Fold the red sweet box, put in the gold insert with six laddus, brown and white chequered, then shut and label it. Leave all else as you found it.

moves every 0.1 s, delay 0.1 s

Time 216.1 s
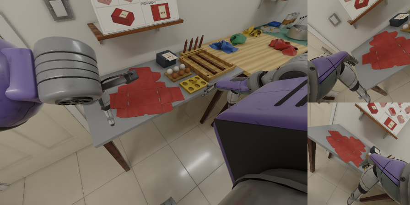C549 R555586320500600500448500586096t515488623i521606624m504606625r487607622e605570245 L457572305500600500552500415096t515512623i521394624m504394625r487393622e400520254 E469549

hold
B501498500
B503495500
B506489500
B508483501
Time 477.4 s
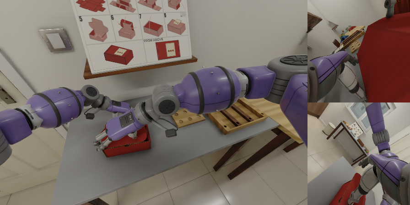C542 R464591301466593515413475457096t515488623i524606624m507607625r490540566e573535307 L460619345511599503404512474096t515513623i524394624m506393626r490460566e409551274 E485542

R500514502
R499513504e497504501
R499510506
R498507509
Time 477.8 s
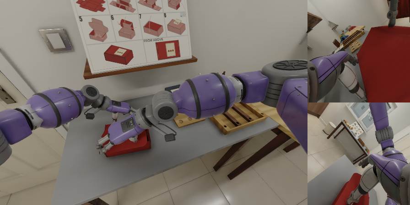C542 R464597302466593515413475457096t516488623i524606624m507607625r490540566e572538307 L460619345511599503404512474096t515513623i524394624m506393626r490460566e409551274 E485542

R498502511
R497499512
R497499511t497499499
R498501509
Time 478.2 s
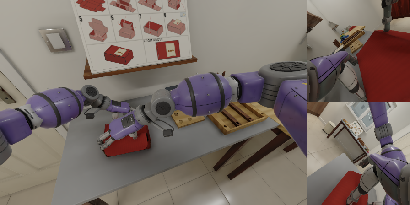C542 R463598306466593515413475457096t518488623i524606624m507607625r490540566e571539308 L460618345511599504404512474096t515513623i524394624m506393626r490460566e409551274 E485542

R498502506t496500499
R499504504 Lt500499500
R500508501
R501512498
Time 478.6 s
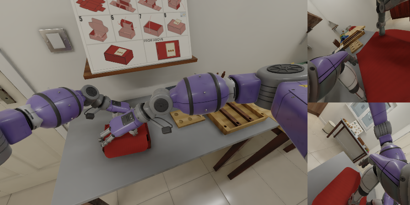C542 R463599309466593515413475457096t513488622i524606624m507607625r490540566e570541308 L460618345511599503404512474096t515512623i524394624m506393626r490460566e409551274 E485542

R501514496t501501501
R501515495t502501501e498505500
R501514495t503502501e498504500
R501512495e499505499
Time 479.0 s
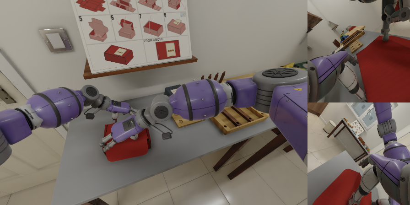C542 R463605307466593515413475457096t512488623i524606624m507607625r490540566e570543307 L460618345511599503404512474096t515511623i524394624m506393626r490460566e409551274 E485542

R501508496t505503501e499504499
R500503498
Rt505503501
Rt506502500 Li500499500
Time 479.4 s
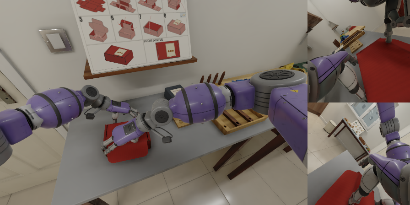C542 R463607306466593515413475457096t513489623i524606624m507607625r490540566e569544307 L460619345511599503404512474096t515511623i524394624m506393626r490460566e409551274 E485542

hold
Rt506502500
Rt507501500
Li501499500
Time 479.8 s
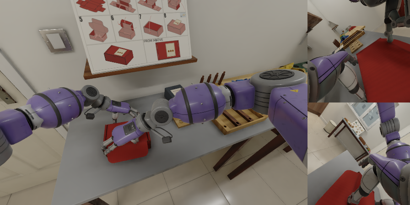C542 R463607306466593515413476457096t517491623i524606624m507607625r490540566e569544308 L460619345511599503404512474096t515511623i523394624m506393626r490460566e409551275 E485542

Rt503501500
Rt501501501
hold
hold
Rt500501500
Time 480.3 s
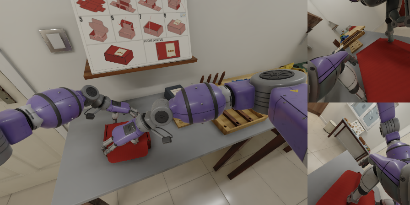C542 R463607306466593515413475457096t518491623i524606624m507607625r490540566e569544308 L460619345511599503404512474096t515511623i524394624m506393626r490460566e409551275 E485542

hold
Rt499501500
hold
Rt498501500
hold
hold
Rt498501500
hold
Rt497501500
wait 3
Rt497501500
Lt500501500
hold
Rt497501500 Li500500499
hold
Li500501500
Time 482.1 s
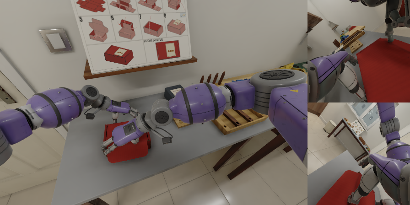C542 R463608306466593515413475457096t516492623i524606624m507607625r490540566e569544308 L460619345511599503404512474096t515513623i524395624m506393626r490460566e409551275 E485542

Rt497501500
Li500500501
R499501499500499499500
R499502492500500494500
R499505485500502489500
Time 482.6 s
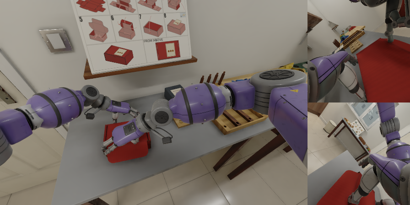C542 R463608306467593515413476457096t515492623i524606624m507607625r490540566e569544308 L460619345511599503404512474096t515513623i524394624m506393626r490460566e409551275 E485542

R499510482501503486500t500498501
R500515484501503486500t502496500e477495507
R500520488501503487500e477502505
R499524492501502489500t502498500
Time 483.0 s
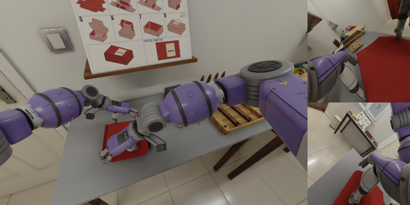C542 R464612299486598517408493460096t513490623i524606624m507607625r490540566e561540311 L460619345511599503404512474096t515513623i524394624m506393626r490460566e409551274 E485542

R500524493500501494500t501498500
R501522493
R502519494500500500500
R501514495t500501500
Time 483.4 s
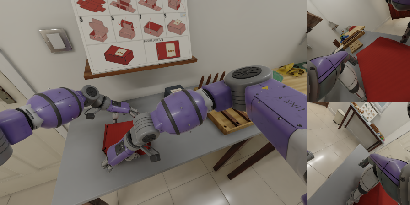C542 R465622296496598517407503462096t515486623i524606624m507607625r490540566e555545311 L460619345511599503404512474096t515513623i524394624m506393626r490460566e409552274 E485542

R499501499
R499489503 Li500499500
R499482506
R499480507t499501501
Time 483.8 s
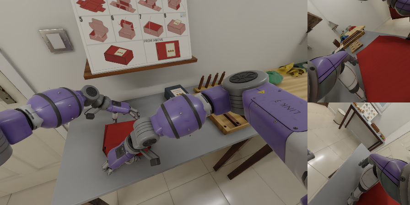C542 R465624295496598517407503462096t516487622i524606624m507607625r490540566e555546311 L460619345511599503404512474096t515513623i523394624m506393626r490460566e409551274 E485542

R498481510t498501500 Li501499500
R497483512
R497486515t497499499e497484502
R497490517t496498499
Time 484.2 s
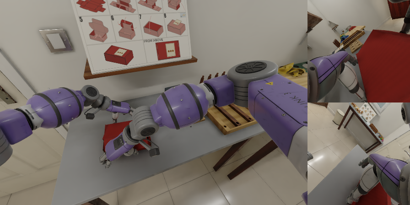C542 R464615299496598518407503462096t517490623i524606624m507607625r490540566e556540312 L460619345511599504404512474096t515513623i523395624m506393626r490460566e409552275 E485542

R496493520
R496496520t496497499
R497498513
Rr500500501 Li502499500
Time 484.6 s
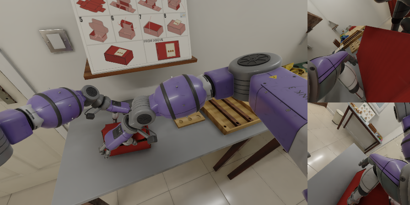C542 R462612306496598517408503462096t514488623i524606624m507607625r490540566e554537312 L460619345511599504404512474096t514512623i523394624m506393626r490460566e409552275 E485542

R500501502 Lt502500500
Rt500499500
Rt501500500 Lt503500500
Li502500500
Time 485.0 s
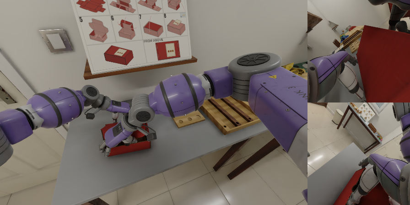C542 R462612307496598518408503462096t513487622i524606624m507607625r490540567e554537312 L460619345511599503404512474096t514512623i524394624m506393626r490460566e409552275 E485542

hold
Rr500500499 Lt502501499
Rt501501501 Lt502499500i501500500
Lt503498500
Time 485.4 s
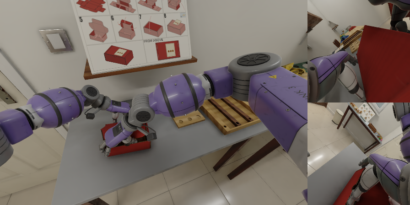C542 R462612307496598518408503462096t514487622i524606624m507607625r490540567e554537312 L460619345511599503404512474096t515511623i524394624m506393626r490460566e409552275 E485542

Lt504497501
Lt505498501
Lt504498501
Lt502499500
Rr501499499
hold
Li501501500
Lt502499500
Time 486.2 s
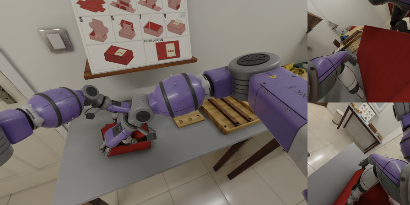C542 R462612307496598518408503462096t515488623i524606624m507607625r490540566e554537312 L460619345511599503404512474096t516508623i524394624m506393626r490460566e409552275 E485542

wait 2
Lt503500501i501497499
Li501496499
Rr500500501
Li501496499
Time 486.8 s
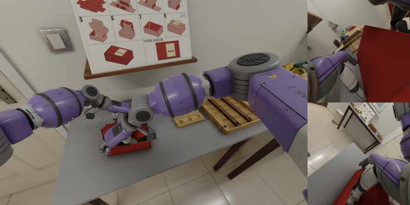C542 R462612307496598518408503462096t515488623i524606624m507607625r490540566e554537312 L460619345511599503404512474096t515508623i524396625m506393626r490460566e409552275 E485542

Lt503500500
Rr500501500
hold
hold
Li500499500
hold
Lt502500500
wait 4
Li500501500
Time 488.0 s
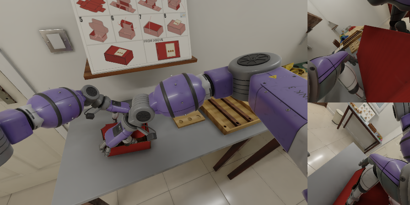C542 R462612307496598518408503462096t515488623i524606624m507607625r490540566e554537312 L460619345511599503404512475096t515509623i524393624m506393626r490460566e409552275 E485542

Lt503500499
hold
Lt504500500
Lt504500501
Lt505499501
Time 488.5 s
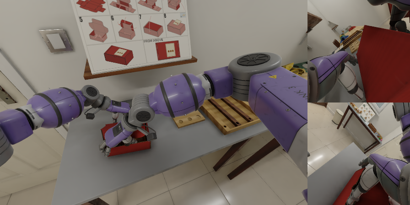C542 R462612307496598518408503462096t515488623i524606624m507607625r490540566e554537312 L460619345511599503404512475096t516508623i523395624m506393626r490460566e409552275 E485542

Rr500499500 Lt503499500
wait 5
Rr500501500
hold
hold
hold
hold
Li500501500
Li500503501
Li500504501
Li500505502
Li500505501
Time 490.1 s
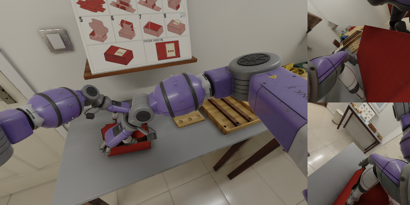C542 R462612307496598518408503462096t515488623i524606624m507607625r490540566e554537312 L460619345511599503404512475096t516507623i523397625m506393626r490460566e409552275 E485542

Li500505501
hold
Li500505502
Rr500499500 Li500505502
